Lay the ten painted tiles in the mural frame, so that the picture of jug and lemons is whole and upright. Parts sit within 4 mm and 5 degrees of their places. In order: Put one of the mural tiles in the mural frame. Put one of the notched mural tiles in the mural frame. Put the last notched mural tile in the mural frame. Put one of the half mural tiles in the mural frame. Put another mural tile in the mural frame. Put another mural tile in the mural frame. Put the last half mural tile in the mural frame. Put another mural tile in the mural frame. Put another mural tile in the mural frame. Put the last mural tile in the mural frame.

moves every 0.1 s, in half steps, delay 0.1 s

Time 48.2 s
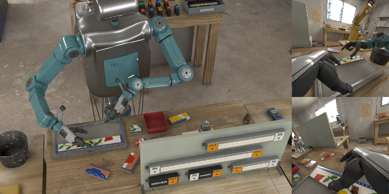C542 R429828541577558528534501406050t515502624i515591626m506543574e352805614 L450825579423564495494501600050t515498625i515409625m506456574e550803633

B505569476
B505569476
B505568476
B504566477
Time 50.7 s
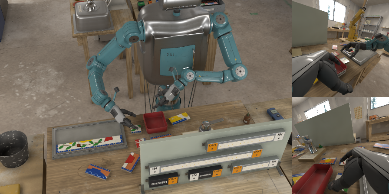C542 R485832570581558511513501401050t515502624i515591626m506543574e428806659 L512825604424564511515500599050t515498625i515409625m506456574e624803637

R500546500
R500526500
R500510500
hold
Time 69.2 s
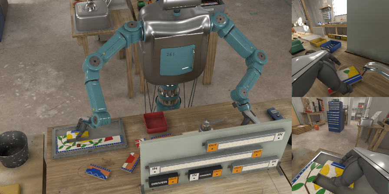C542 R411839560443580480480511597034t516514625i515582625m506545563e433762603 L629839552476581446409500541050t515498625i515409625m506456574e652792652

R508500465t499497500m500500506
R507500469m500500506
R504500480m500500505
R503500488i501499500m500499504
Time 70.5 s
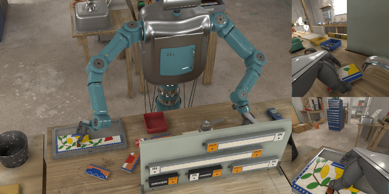C542 R413838553444580478480514597047t515505624i515590625m506543574e439764599 L629843552476581447409499541040t515491625i515417626m506456574e651793652

R507462508501508496500 Lt500491500i500505500
R516460512502516492500t500502501 Lt499504500i500505500
R519464514503524488500t501504501 Lt499499499i500505499
R519468516503530486500 Lt499490499i501513498m500500497
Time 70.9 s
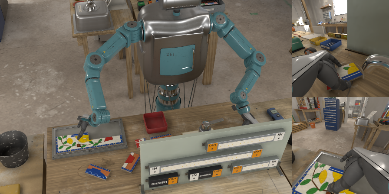C542 R415830555446582482488514598053t514499624i515591625m506543574e435760601 L629844551476581446409500540035t516489625i515421626m506456574e651794652

R520472519503534484500 Lt500480497i502519496
R523474517502534482500t500501500 Lt500479497i502519497m500500497
R523474517500534484500 L500508500t500477496i502521496m500500497
R522474519499536485500e488486508 L500506500m500500497
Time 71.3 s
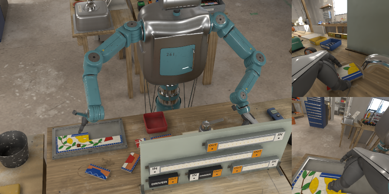C542 R420824559454588495514512598050t515502624i515591625m506543574e435758601 L629844552476581446409500541033t517487624i516423625m506456571e651794652

R522476521499536485500e486484509 L500500500m500500497
R524476520499536485500 L500492502m500500497
R524476522497536487500 L489474514502504498500
R524476524496536489500 L476456527505508495500i501522496m500500497
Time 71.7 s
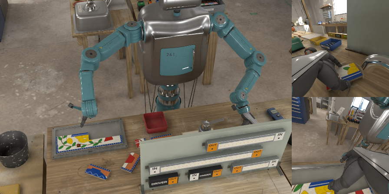C542 R425819564463593505540511591050t515502624i515591625m506543574e431755603 L629843552476581447409500541032t515487624i516423625m506456567e651794652

R524476524496536489500 L457450546512514492500
R526478522498536489500 L444454561519520490500e521474505
R526480522498538491500 L435460572521522490500i503522495m500499498e520476502
R527480524497538493500 L432464577519524490500e512482501
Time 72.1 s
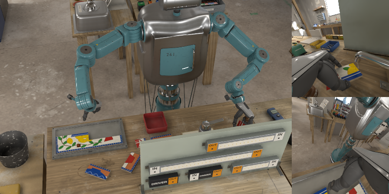C542 R431814569472595511563509577050t515502624i515591625m506543574e425754609 L619833563476587458414501551032t515487624i514423625m506456564e655790653

R527482526497538495500 L427470580514526491500e506490501
R527482524499538496500 L425476580512526492500e500498500
R529486525501538496500 L421484579507524495500e494506499
R531488525502538498500 L420492577505524497500e490512498
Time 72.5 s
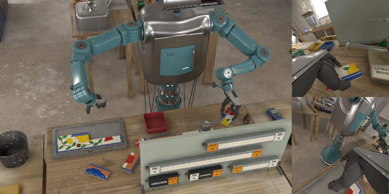C542 R437810574479596517582508556050t515502624i515591625m506543574e419753616 L604827580475592470424500565033t515487624i515423625m506455563e656788654

R529490525502538498500 L416500574500526502500e487520501
R530494523504538499500 L413508569497526505500e483528502
R532498523506538499500 L411514544494524511500e474534496
R532500523508538500500 L415518512491524514500e473530494
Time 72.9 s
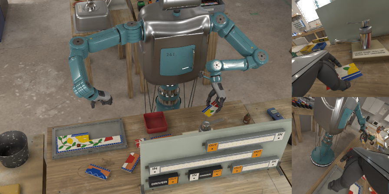C542 R444809580485596524595507531050t515502624i515591625m506543574e414753624 L586828595469591474437500578033t515487624i515423625m506455563e654792654

R530504523509538498500 L447510462490524516500e493504494
R530508523511536498500 L484500425490524518500e513480497
R530508521511536498500 L499490420490520518500t502479497e517474496
R531510519513536499500 L495484439490516516500
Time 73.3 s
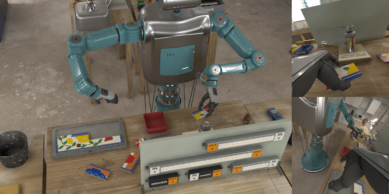C542 R451810585493594534600506505050t515502624i515591625m506543574e411753630 L576830586454585475451500587033t515487624i515423625m506455563e651794653

R530512515513536497500 L495486466
R527516506515534495500 L499494487497504503500
R515514489516534493500
R500514473516534493500
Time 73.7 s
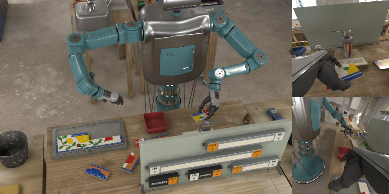C542 R457812588505590544598504480050t515502624i515591625m506543574e410754634 L574827580447581475457500590033t515487624i515423625m506455563e653791652

R489508467514534493500
R481502467516534493500 Lt502478496
R476498468516534491500
R476498468515532489500
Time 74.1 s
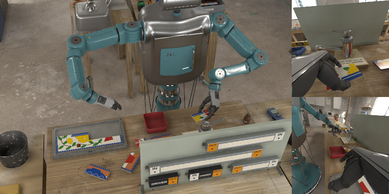C542 R456813582520584550591503459050t515502624i515591625m506543574e411754632 L575827580447581475457500590033t516487624i515423625m506455563e653791652

R476498470515532489500
R475496472515532489500
R475494472515532487500
R477492473514532485500
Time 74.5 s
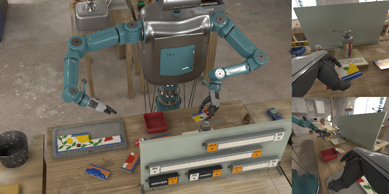C542 R451812575541575552577502437050t515502624i515591625m506543574e411755630 L575827580447581475457500590033t516487624i515423625m506455563e653791652

R485488476514532485500
R493486484511530486500
R498488491506520491500
hold
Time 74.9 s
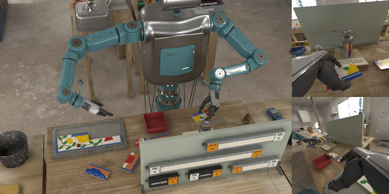C542 R449809570560565547562501421050t515502624i515591625m506543574e411756631 L575828580447581475457500590033t516487624i515423625m506455563e653791652

hold
hold
B500498500
B500492500
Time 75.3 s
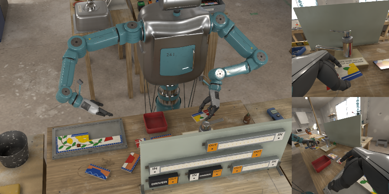C542 R449809570561564547561501420050t515502624i515591625m506543574e411756632 L575828580447581475457500590033t516487624i515423625m506455563e653791652

B500483500
B500474499
B500466499
B500459499
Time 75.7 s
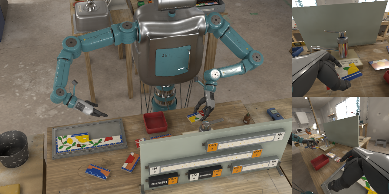C542 R440809568561564547560501420050t515502624i515591625m506543574e404756630 L566827578447581475457500590033t516487624i515423625m506455563e646791650

B500452499
B501446499
L498498500 B501441499
B500437498
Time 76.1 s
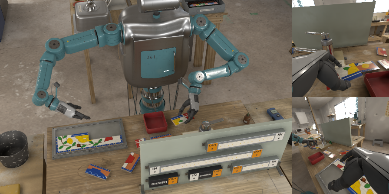C542 R418808564561564546560501420050t515502624i515591625m506543574e384756626 L544827573447581475457500590033t516487624i515423625m506455563e626791645

B500434498
B500433499
B500432499
B501432498
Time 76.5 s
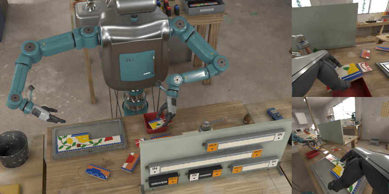C542 R388809558561564546560501420050t515502624i515591625m506543574e355756621 L515827567447581475458500591033t516487624i515423625m506455563e597791639

B501434498
B500437499
L502500500 B500441499
B500445499
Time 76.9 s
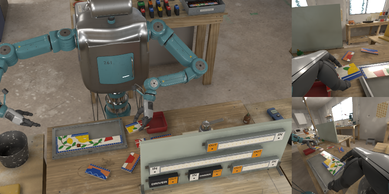C542 R359809552561564546560501420050t515502624i515591625m506543574e326756615 L486827561447581475458500591033t516487624i515423625m506455563e568791632

B500451499
B500458499
B500465499
B500473499
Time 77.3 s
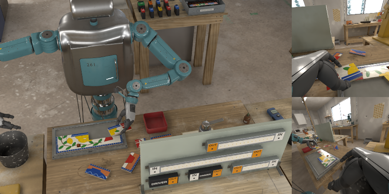C542 R338809548562564546559500419050t515502624i515591625m506543574e304756611 L465827556447581476458500591033t516487624i515423625m506455563e546791627

B501481499
B501490500
hold
hold
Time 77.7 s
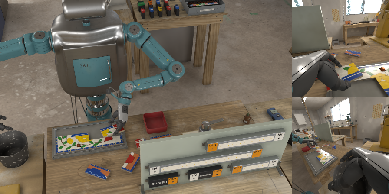C542 R331809547562564546559501419050t515502624i515591625m506543574e295756609 L457827554447581476458500591033t516487624i515423625m506455563e537791625

hold
hold
hold
R500500500
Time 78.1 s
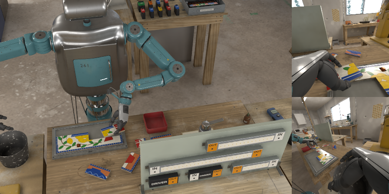C542 R332809547561564546559501419050t515502624i515591625m506543574e295756609 L458827555447581476458500591033t516487624i515423625m506455563e537791625

hold
hold
L480504510500506500500
L459508520500512500500
L439500529500516500500
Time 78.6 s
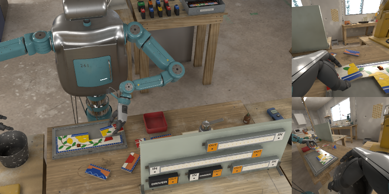C542 R332809547561564546559501419050t515502624i515591625m506543574e295756609 L455828556446581477461500592033t516487624i515423625m506455563e537792625

L430490533500520500500
L437506530500520502500
L451530523500518502500e481514492
L469542514500514500500
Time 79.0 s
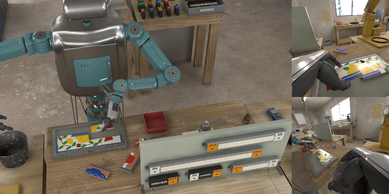C542 R332809547561564546559501419050t515502624i515591625m506543574e295756609 L442829563443581484474500596033t516487624i515423625m506455563e531796622

L484538509500510500500
L495524505
L500508502500502500500
hold
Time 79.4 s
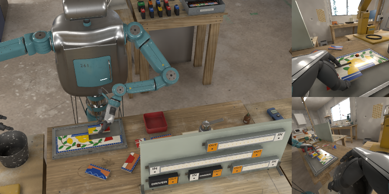C542 R332809547561564546559501419050t515502624i515591625m506543574e295756609 L439836564442581488479500598033t516487624i515423625m506455563e529798622

hold
L500504498
L501512496
L500520498
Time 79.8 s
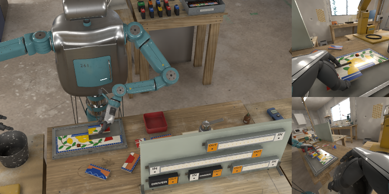C542 R332809547561564546559501419050t515502624i515591625m506543574e295756609 L439837564443581488480500598033t516487624i515423625m506455563e529798622

L500524500
L496516499t503478497
L494506499
L496502499
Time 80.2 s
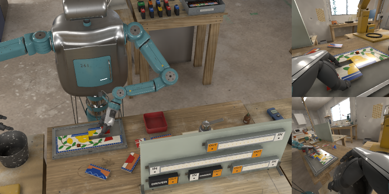C542 R332809547561564546559501419050t515502624i515591625m506543574e295756609 L438840564442581488480500598033t517487624i515424625m506455563e528800623

hold
hold
L500502502t501483498i501516497
L500500502498500500500t500494500i500505500
L501498504492500498500t500501500i500499500
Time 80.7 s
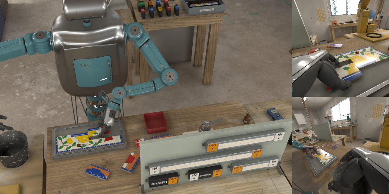C542 R332809547561564546559501419050t515502624i515591625m506543574e295756609 L438841564442581488480501598033t517487625i515423625m506455563e528800623

L502494502486500497500t500501500
L502492502484500497500t500502500i501499500
L502492502484500497500t500502500i500498500
L504494489488500498500t500504500i500494500m500500502e502496500
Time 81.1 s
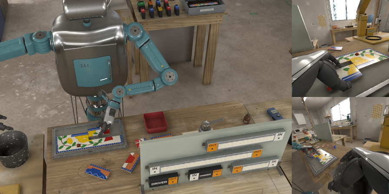C542 R332809547561564546559501419050t515502624i515591625m506543574e295756609 L438839564444580480480510597037t517490625i515422625m506455563e528802625

L507498473t499502500m500501506e502490488
L507500467m500502507
L506500471t498498500m500501507
L504498480m500500505
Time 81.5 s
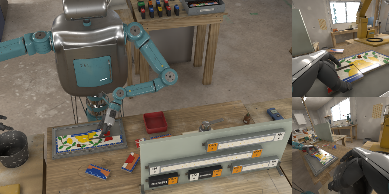C542 R332809547561564546559501419050t515502624i515591625m506543574e295756609 L439839559445580477480514597042t516493625i515416625m506457569e528801624

L502500488t498497500m500499504
hold
Lm500500501
Lt499496499
Lt500496499
hold
R514502501500500502500 L500498500t500502500i500493500
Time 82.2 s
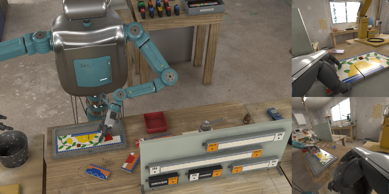C542 R332809547561564546559501419050t515502624i515591625m506543574e295756609 L440839557444580477480514597042t515493624i515416625m506456574e528800623

R541506500497502504500 L499496504t500504501
R567512499495504505500 L499488506t500504501
R587516501494506509500 L499476506t500503500
R602518502494508509500 L505464505
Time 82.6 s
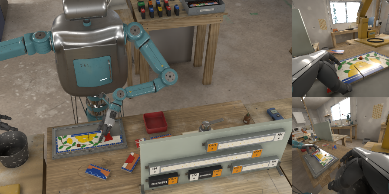C542 R339810547561567544558501419050t515502624i515591625m506543574e294756611 L440838558445580477480514597049t515496625i515409625m506456574e528800623

R608516501492508509500 L517456507502500502500
R610512500492506509500 L538454512503500507500e543462511
R610506500494506509500 L562456516502502509500
R612502500495508507500 L581468522504502511500
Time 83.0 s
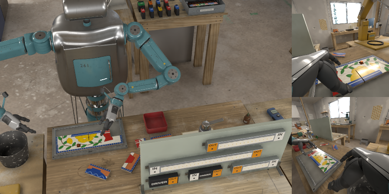C542 R361814547558573538554501416050t515502624i515591625m506543574e294756610 L444829559443579478480513597050t515498624i515409625m506456574e533795624

R612498500495508507500 L593482527504502513500
R610494501497508505500e524496450 L598498528504500513500
R610490500497508505500e533488439 L600506528504500513500
R610488500497506504500e543480429 L600512528506502513500
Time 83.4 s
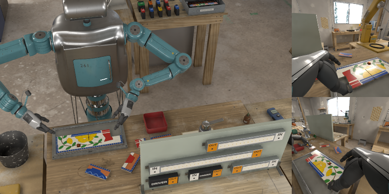C542 R385814547555577532550501413050t515502624i515591625m506543574e298757602 L462825565436574480480509597050t515498624i515409625m506456574e548784639

R608490499498506502500e551484427 L600512528506502513500
R608490499498508502500 L597508525504500513500
R608490499500508500500 L591502526504500511500
R596490499500508498500 L573498521504502509500
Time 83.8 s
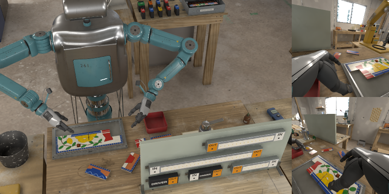C542 R408812547555579529546500411050t515502624i515591625m506543574e309753586 L483826571429569483479504598050t515498624i515409625m506456574e556771655

R570494498500508498500 L549494512503502507500
R552494496500506498500 L529494508501500504500
R547494497500504498500 L523496509
R553496498500504498500 L523498509502500502500
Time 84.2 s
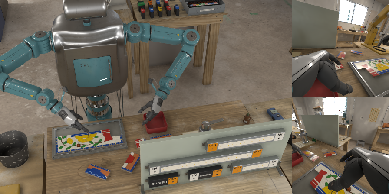C542 R425810546557578527542500409050t515502624i515591625m506543574e319757577 L495825574426565484480501598050t515498624i515409625m506456574e558762660

R571498500501504496500 L516498503
R594498498503506495500e573528461
R606506499504508493500e587534462 L500502500
R608516499502508490500e591544471
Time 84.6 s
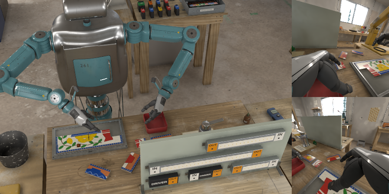C542 R440809546559576526540501408050t515502624i515591625m506543574e331762570 L498825575425564484480500598050t515498624i515409625m506456574e559759661

R604530500502508488500e589556481
R600542500504508489500e589566493
R594554498504506489500e585572505
R590562500503506486500e580576516
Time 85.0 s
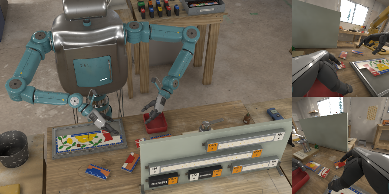C542 R463815546566571525535501406050t515502624i515591625m506543574e350772566 L498825575425564485480500598050t515498624i515409625m506456574e559759661

R584570500503508486500e578578526
R578572499503508486500
R567568499503506486500
R557562499502506488500
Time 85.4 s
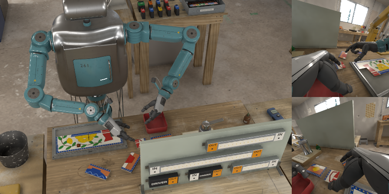C542 R481828546574563524530500405050t515502624i515591625m506543574e368787570 L498825575425564485480500598050t515498624i515409625m506456574e559758661

R543552500502506492500
R529542500501504494500
R513526498
hold
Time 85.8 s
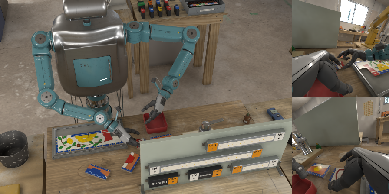C542 R492838546578558522527500404050t515502624i515591625m506543574e379797578 L498825575425564485480500598050t515498624i515409625m506456574e559758661

R500502500
hold
hold
R500508500t500505500i500495500 L491498513
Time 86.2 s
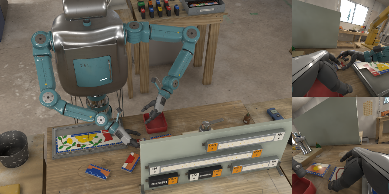C542 R492840546579558522527500404050t515502624i515591625m506543574e379798579 L498825575425564485480500598050t515498624i515409625m506456574e559758661

R500518500t500511500i500489500 L483498525
R500522500t500511500i500488500 L481498533
R500518500t500511500i500489500 L486496528
R500512500t500502500i500497500 L494496521
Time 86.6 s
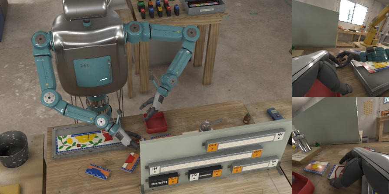C542 R492843546579558522527500404035t515512625i515580625m506543574e380799580 L495824580425565485480499598050t515498624i515409625m506456574e558760664

Rt500507499i501493499m500500498 L498496518
R498506500500500500500t500516498i502485498m500500497 L501496516
Rt500520497i502481497m500500497 L503496517
R500504500m500500497 L503496517
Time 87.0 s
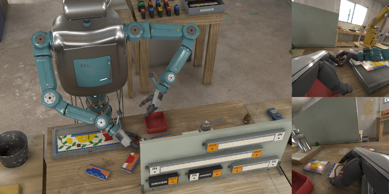C542 R492844546579557522527500404032t516514624i516578625m506543572e381800581 L495823584425565485480500598050t515498624i515409625m506456574e558758668

R500506498t500522496i501478495m500500497 L501496516
Rm500500497 L511496508
Rm500500497 L531496488
L551498471
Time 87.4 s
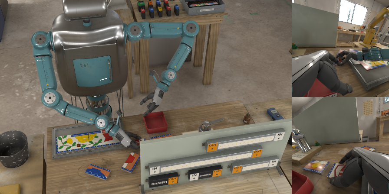C542 R492844546579557522527500404032t517514624i516577625m506543568e381800581 L496822586425565485480500598050t515498624i515409625m506456574e558756671

Ri502479496m500500497e500496500 L558496463500500500500e501502494
L558494463
Rm500500497 L553494468
L532492482
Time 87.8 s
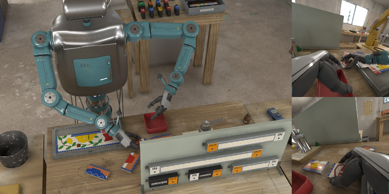C542 R492844546579557522527500404032t517514624i516577625m506544565e381800581 L508822579425564484480501598050t515498624i515409625m506456574e558756669

Rt499523496m500501498
hold
R500502500 L500500498
R500494502
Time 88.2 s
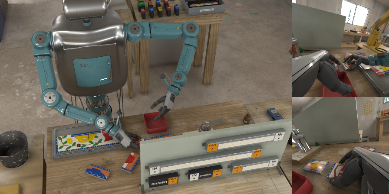C542 R492844546579557522527500404032t517514624i516577625m506544563e381800581 L510821578425564484480500598050t515498624i515409625m506456574e558756669

R497482504
R491464506
R475454515500502500500
R455454530500504500500
